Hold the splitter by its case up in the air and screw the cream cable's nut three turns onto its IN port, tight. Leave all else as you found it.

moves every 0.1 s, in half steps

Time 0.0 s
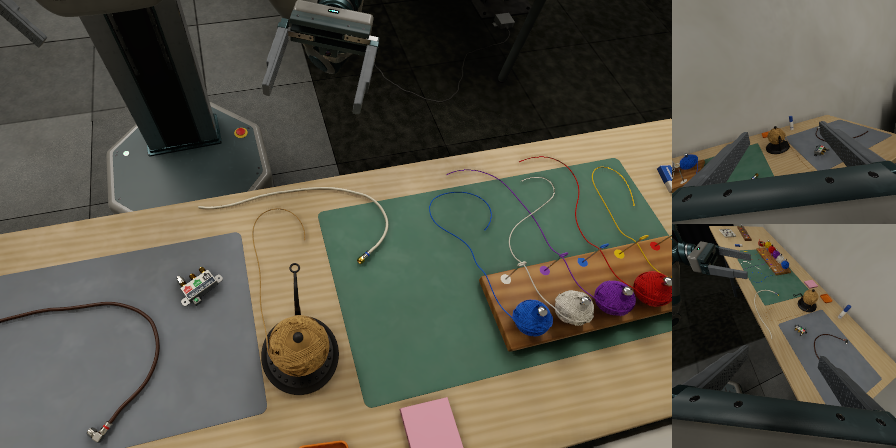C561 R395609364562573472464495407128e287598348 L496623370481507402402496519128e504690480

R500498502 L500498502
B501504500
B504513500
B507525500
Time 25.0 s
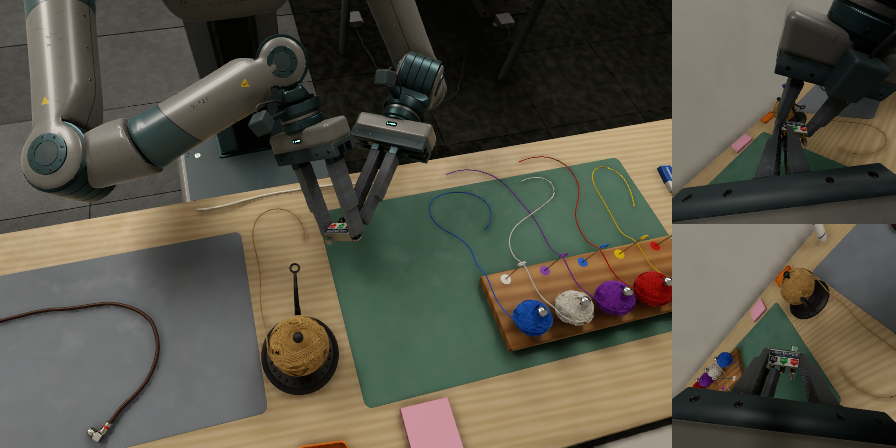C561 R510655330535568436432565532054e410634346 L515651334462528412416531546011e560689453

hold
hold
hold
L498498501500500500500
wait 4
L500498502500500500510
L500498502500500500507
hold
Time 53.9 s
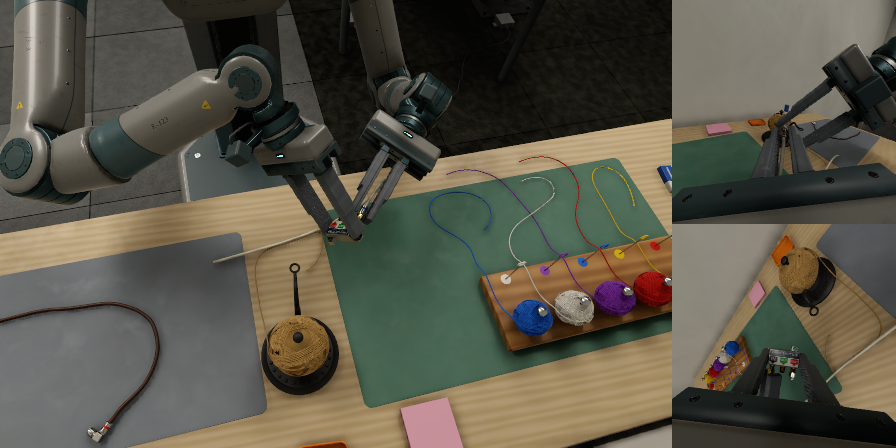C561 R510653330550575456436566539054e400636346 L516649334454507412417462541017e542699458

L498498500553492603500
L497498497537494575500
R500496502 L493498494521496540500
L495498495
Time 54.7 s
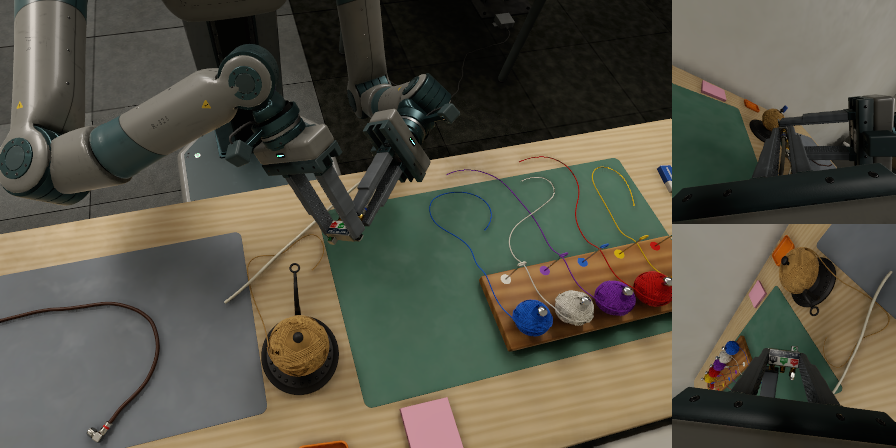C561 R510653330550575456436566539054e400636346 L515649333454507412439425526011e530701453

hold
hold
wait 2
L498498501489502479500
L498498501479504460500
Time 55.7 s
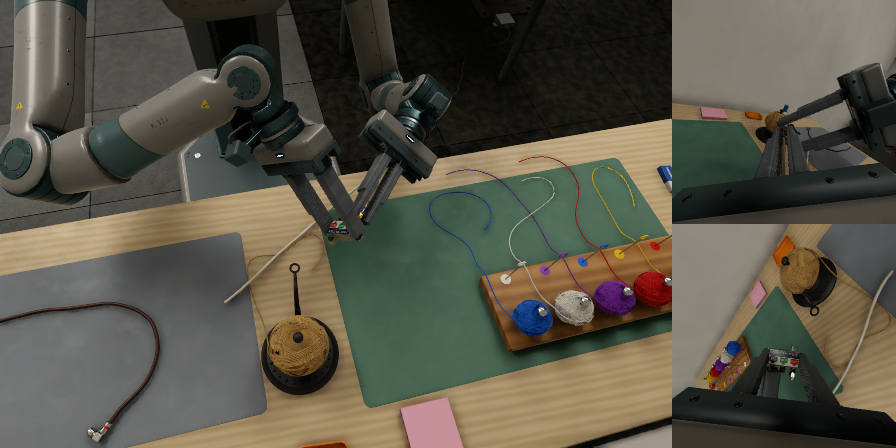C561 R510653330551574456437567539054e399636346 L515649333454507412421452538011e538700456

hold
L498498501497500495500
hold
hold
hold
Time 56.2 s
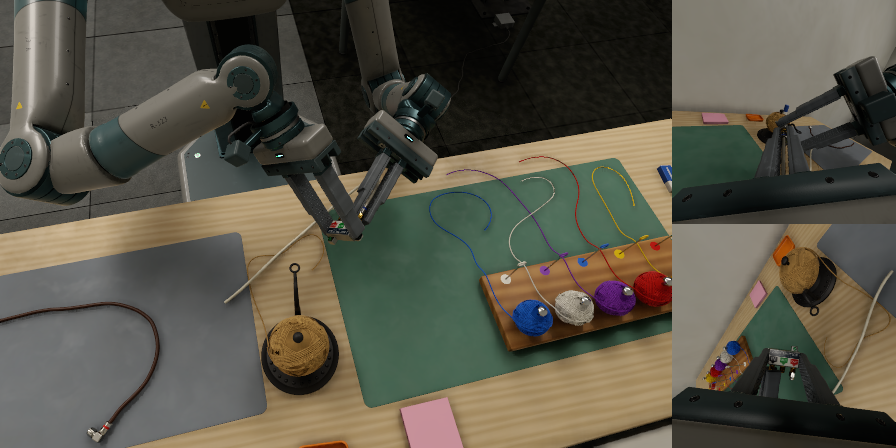C561 R510653330551574456436567539054e399636346 L515649333454507412419456539011e538700456

L498496501499500498510
L498496501499500498506
hold
hold
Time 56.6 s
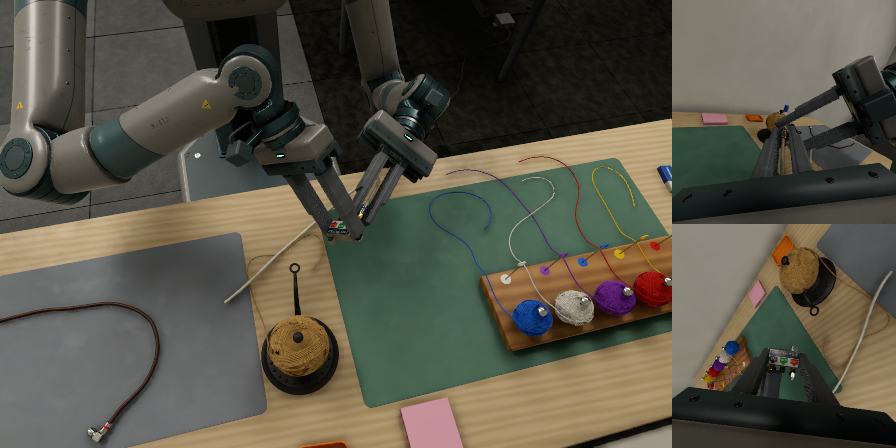C561 R510653330550575456436566539054e400636346 L515649333454507412419457539017e538700456

L500498502508500518500
L498498501527496552500e449508480
L498498501543494585500
L498498501552492601500
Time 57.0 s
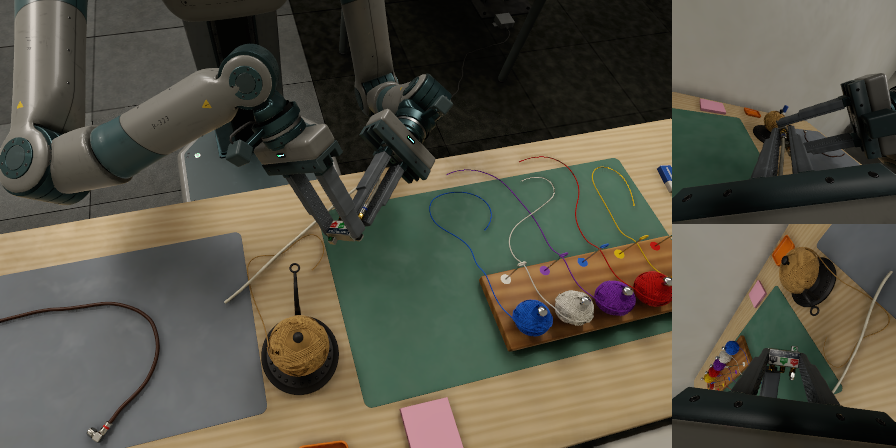C561 R510653330550575456436566539054e400635346 L515649333453507412431435531017e532701454

L498498501545492587500
L500498502528496554500
L500498502513498524500
hold
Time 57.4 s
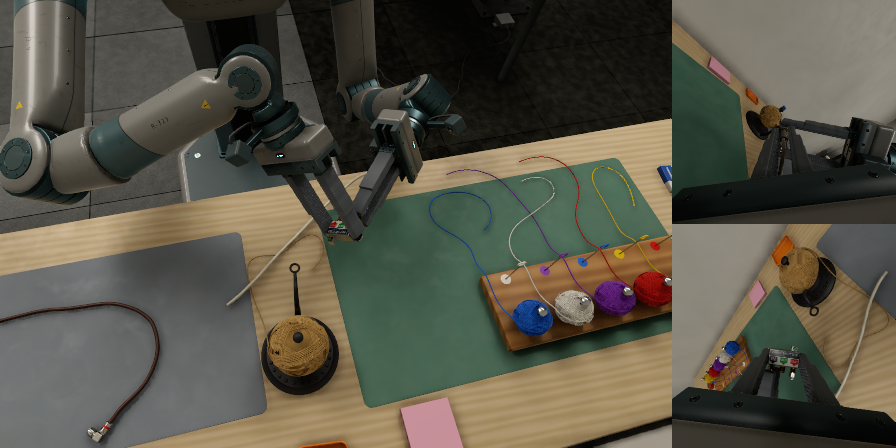C561 R510653330550575456436566539054e400635346 L515648333453507412461409513017e523702451

hold
hold
L498498501500500500483
hold
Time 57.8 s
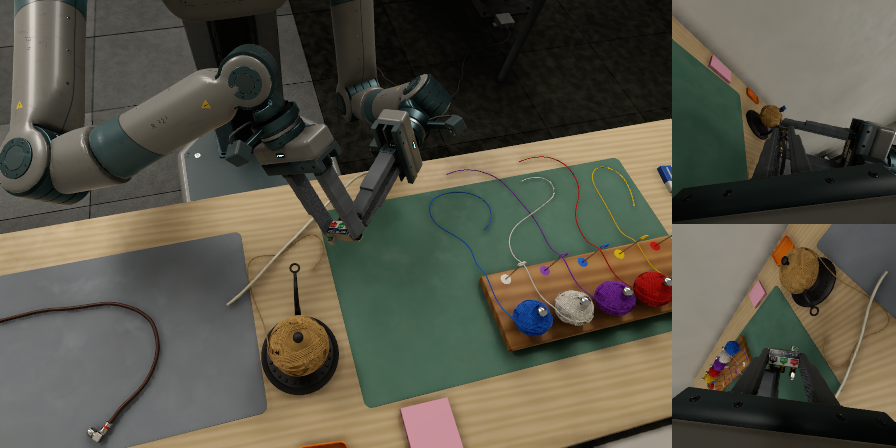C561 R510653330550575456436566539054e400635346 L515649333454507412462408513012e523702450

L498498501
hold
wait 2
L500498502491502479500
L500498502481502460500
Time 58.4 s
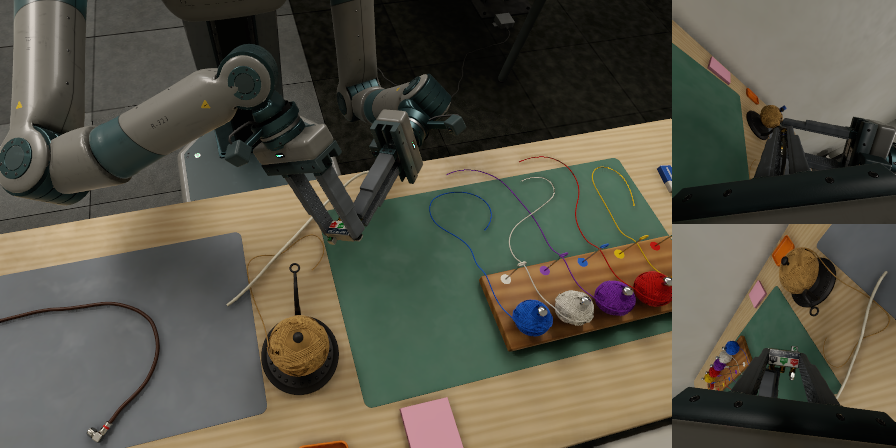C561 R510653330550574456436566539054e400636346 L515649333453507412457411515012e523702451

L500498502472504446500
L500498502469504441500
L498496501469506441500
L498496501470504443500
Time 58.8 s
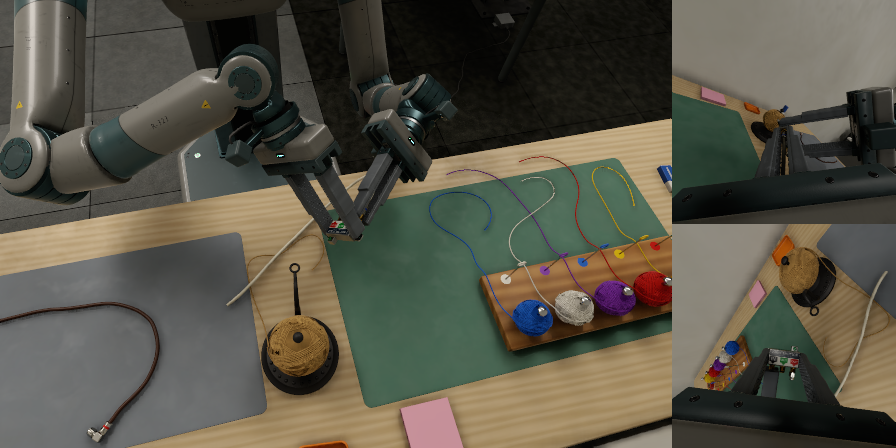C561 R510653330550575456436566539054e400635346 L515649333454507412431434530011e531701454

L498496501479504460500
hold
hold
hold
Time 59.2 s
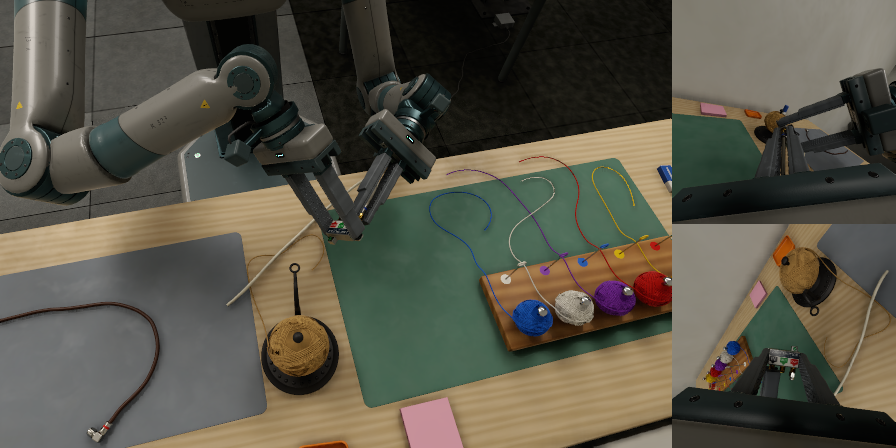C561 R510653330551574456436567539054e400636346 L515649333454507412424445535010e535700455

L498498501499500498500
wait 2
L498496501499500498510
L500496502499500498508
L501498504
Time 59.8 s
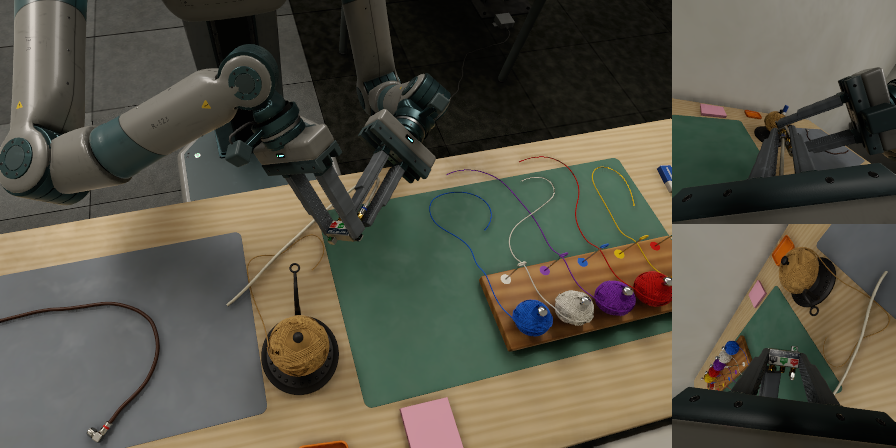C561 R510653330550575456436566539054e400636346 L515649333454507412424446535018e535700455

L504498509
L506496516500500498512
L515484522506502493500
L524470526514502485520
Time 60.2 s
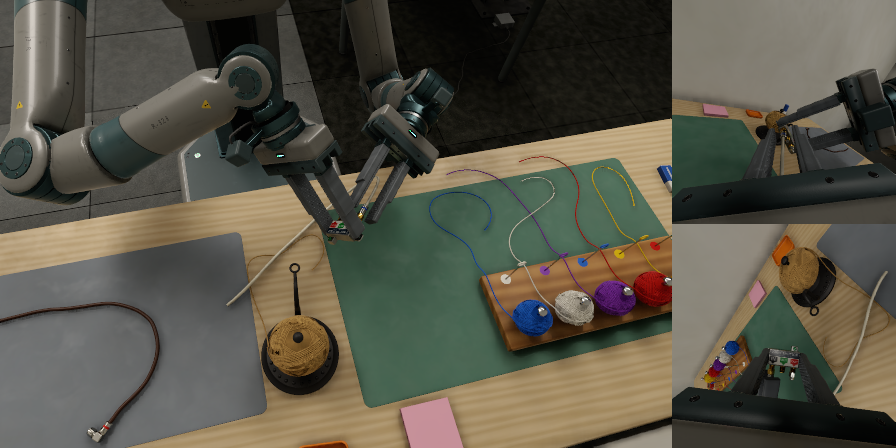C561 R510653330550575456436566539054e400635346 L517647336454510412423447535045e537700456

L535450541519502480500
R500500502501500502500 L539436559522502477509
R501508504507504512500 L535434568522502477500
R505520505513508522500 L526440570522504477500e603432455
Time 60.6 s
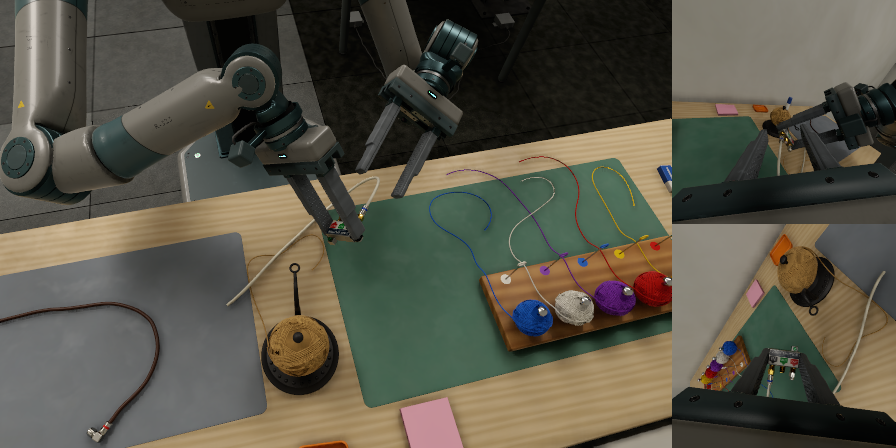C561 R510654330547577457434563541054e401635346 L523638345455526414416454530060e554692450

R513534507520512529500 L516454560522504477500e591432454
R517546508521514534500 L509468547520504478500
R517552508520514536500 L503480530514504483500
R514556510520514536500
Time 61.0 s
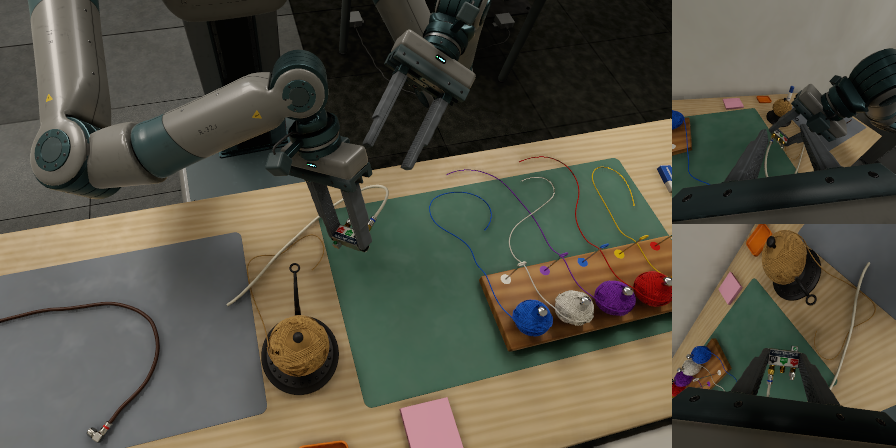C561 R513662331527590465427543553054e414631346 L525633352458540419412461527060e567681444

R510556511520514536500
R506556510520514536500e578474517 L497498503
R500552510520514536500e570464515
R496546507518516535500e567454514
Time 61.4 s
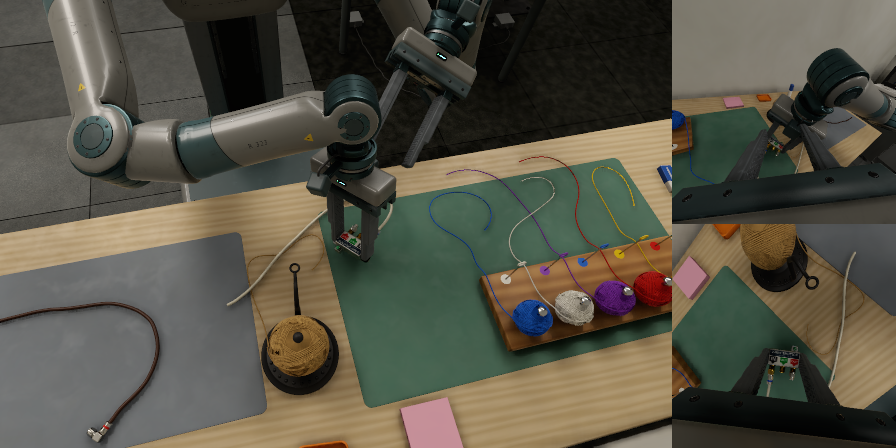C561 R515672332505597475425520563054e427627349 L525633352458541419412462527060e569680443

R492534508519516533500e567448514
R488526507517514533500e564450517
R491512504513510524500e548464516
Re528480511
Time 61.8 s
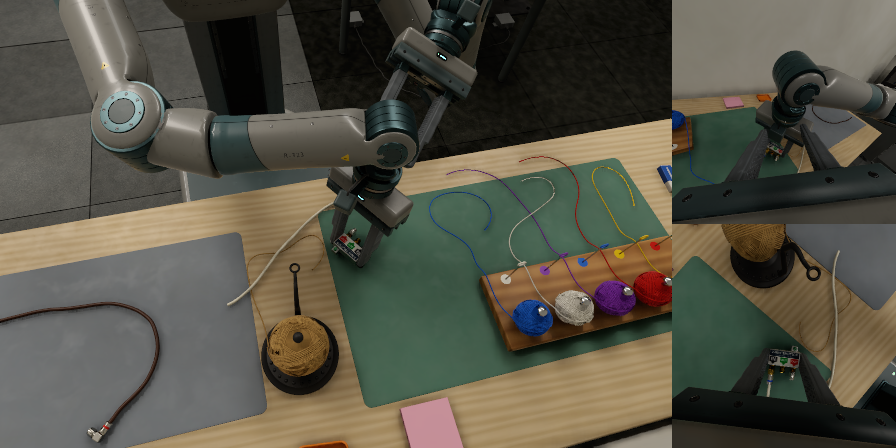C561 R514677333486598485428500570054e438619351 L526633352458541419412462527060e569680443

hold
hold
hold
hold
R498500501
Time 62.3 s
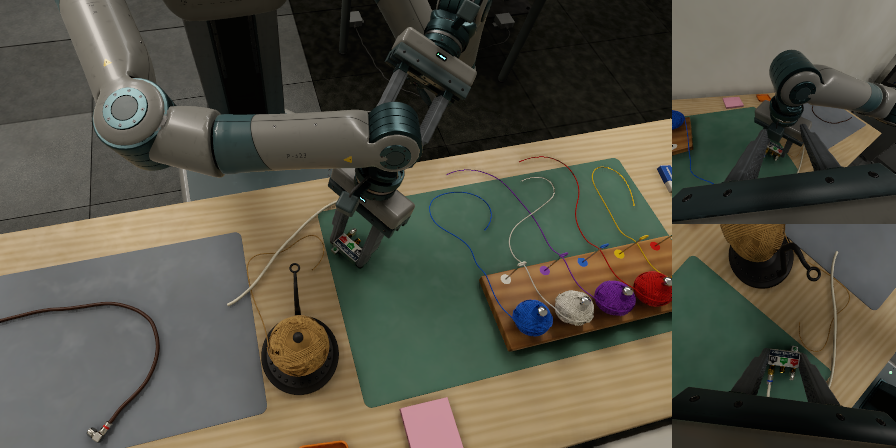C561 R514677333485598485429500570054e439618352 L525633352457541419412461527060e569680443

R498502501e502492499
R498504501e499488498
R498504501e501482496
R498506501
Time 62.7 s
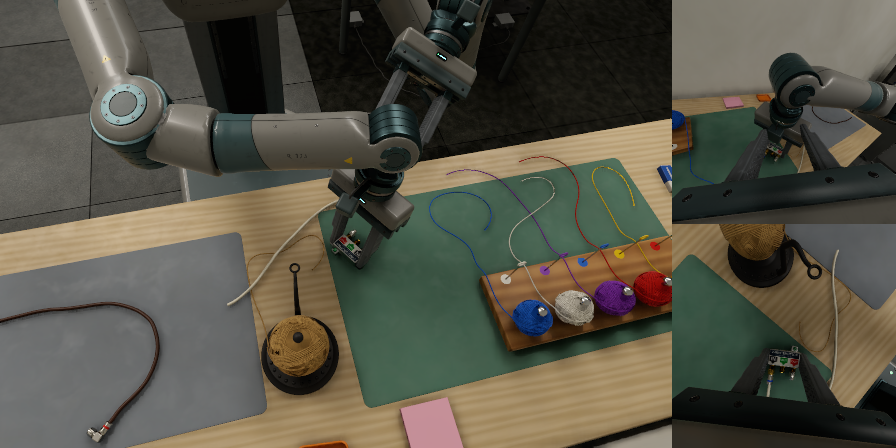C561 R514678333485598485429500570054e439616351 L525633352457541419412461527060e569680443

R498506501
R498506501
R498498501
hold
hold
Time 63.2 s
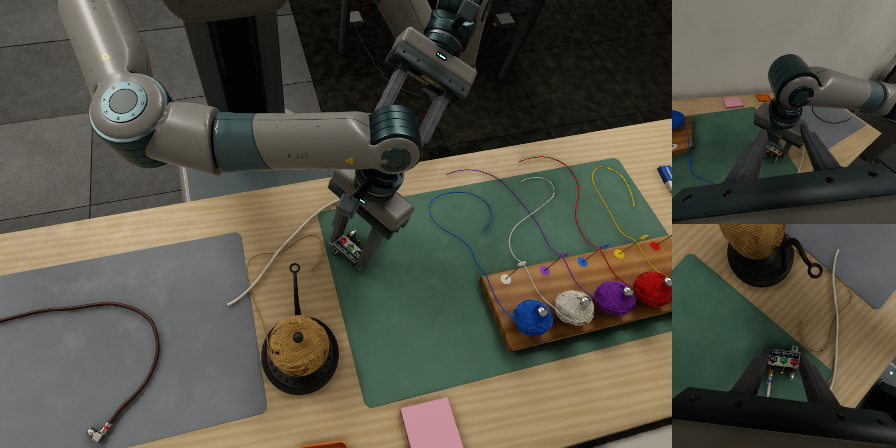C561 R514678333485598485429500570054e439616351 L525633352457541419412462527060e569680443

hold
hold
hold
R498498501500500500526
hold
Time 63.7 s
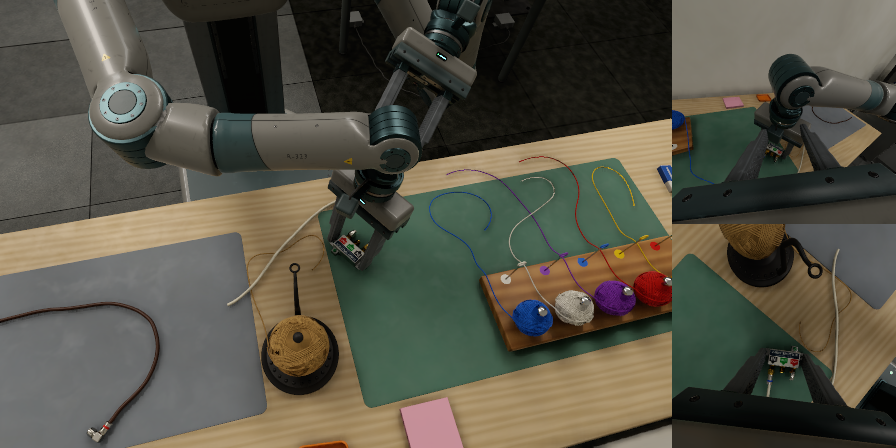C561 R514678333485598485429500570079e439616351 L525633352457541419412462527060e569680443

hold
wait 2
R498484501
R499464504e499474498
R501430504e503438495
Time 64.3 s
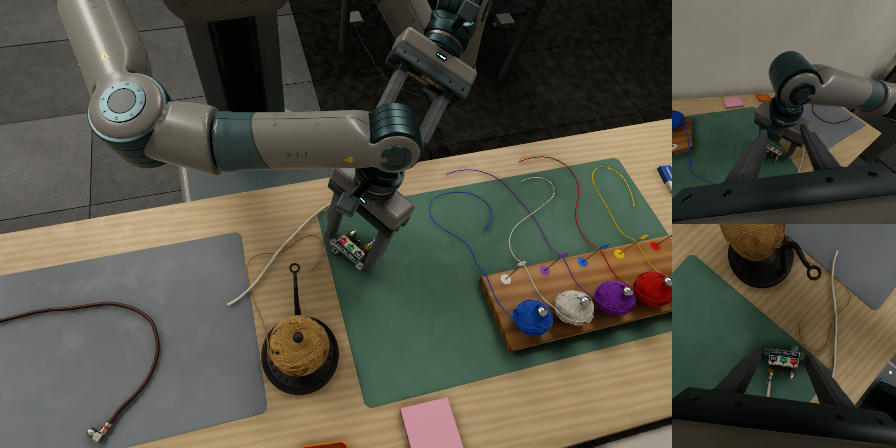C561 R514676333485598485429500570080e439614351 L525633352457541419412461527060e569680443

R502400507e503406495
R504386507e507394498 Le500498500
R504390509e507392504
R504408509500500500500e506412508
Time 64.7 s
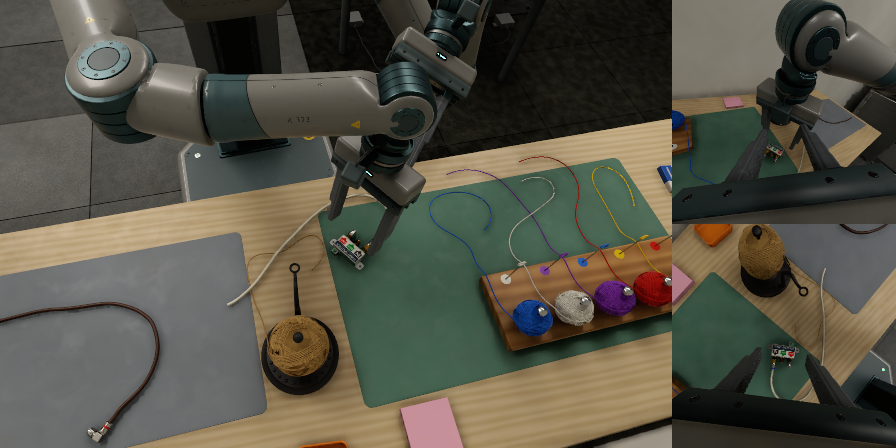C561 R515660334485598485428500570080e439598350 L525632352457541419412462527060e569680443

R502426507e508438508
R501452506e509468506
R499472504e507486504
Re503494503
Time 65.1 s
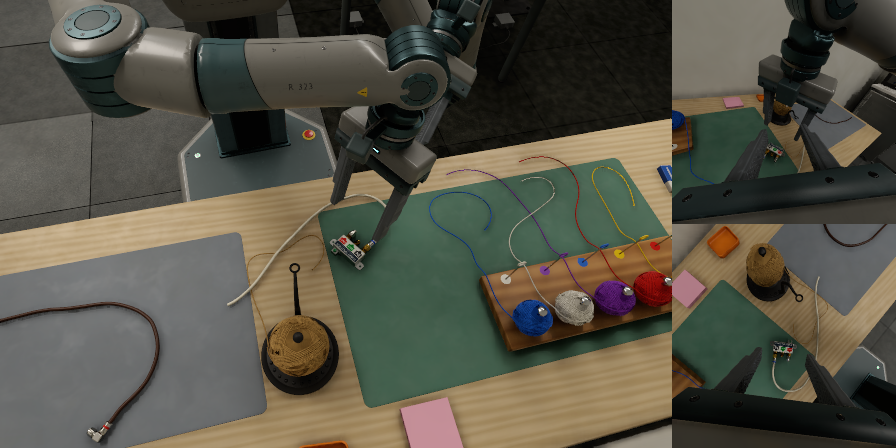C561 R515650335485598485428500570080e440589351 L525633352457541419412462527060e569680443

hold
hold
hold
R475500500501506496469
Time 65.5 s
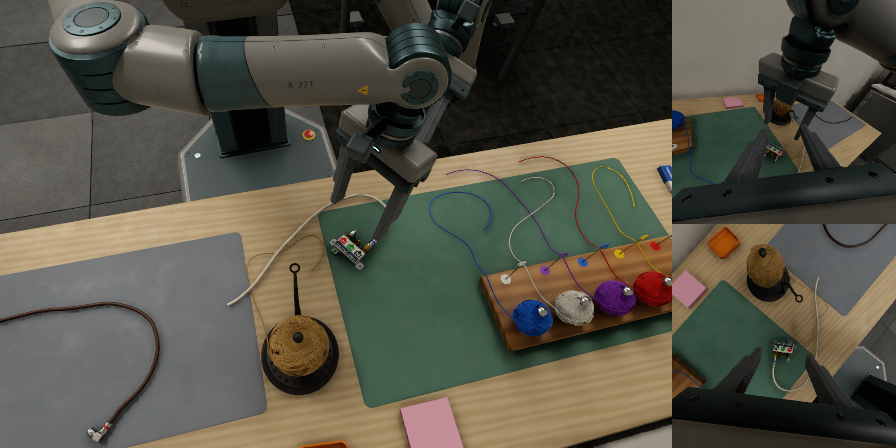C561 R515650335485598485428500570080e440589351 L525633352457541419412461527060e569680443

R449502500504514493460
R413510495507520489460
R388516494507522487474
R374528492507522489500
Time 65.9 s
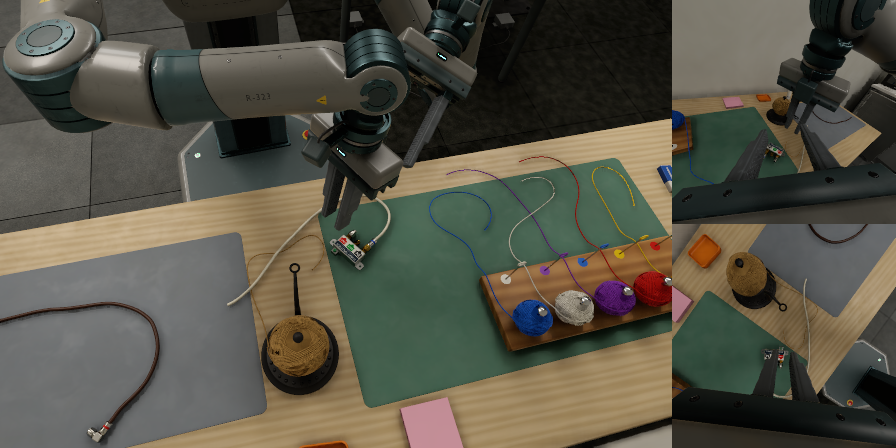C561 R504651334489599488435502576017e426592345 L525633352457541419412461527060e569680443

R370538491509522490500e357534463
R377554491509522490500e363544473 Le498502500
R385566489508522492500
R406574490508522492500
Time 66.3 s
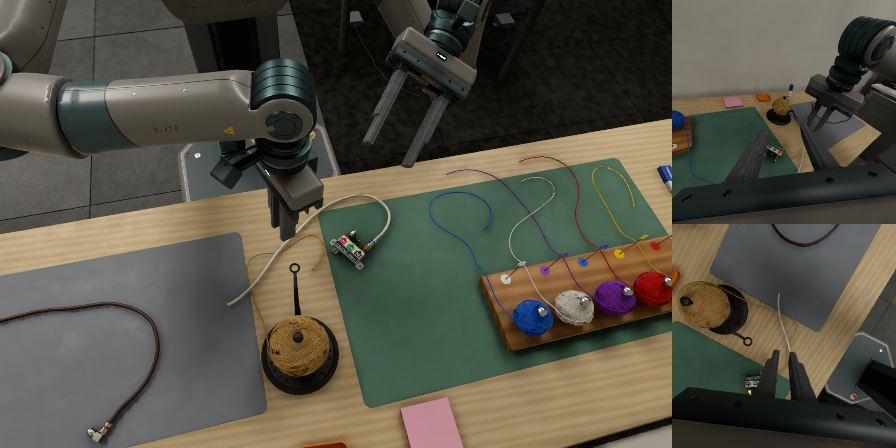C561 R483659332495600493446503584017e402598340 L525632352457541419412461527060e569680442

R426578490508522492500
R450568492510522492500
R468554494508520492500
R484532498506514493500
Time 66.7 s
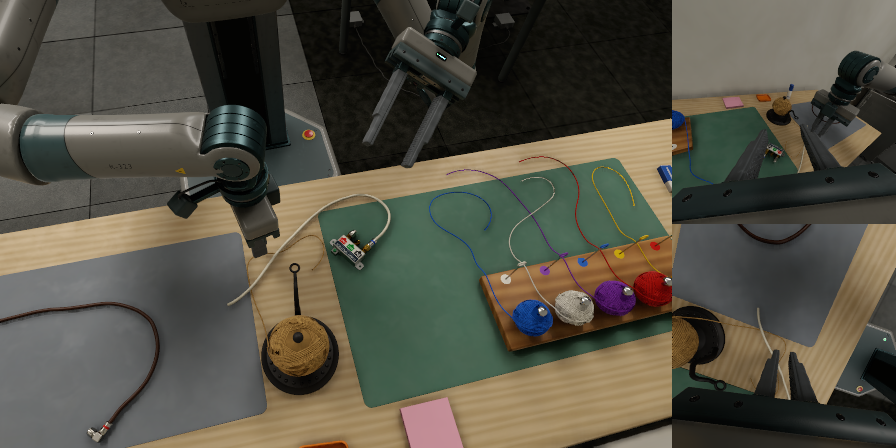C561 R473672331499600499457501590017e390608340 L525633352457541419412462527060e569680443

hold
hold
hold
R498500501
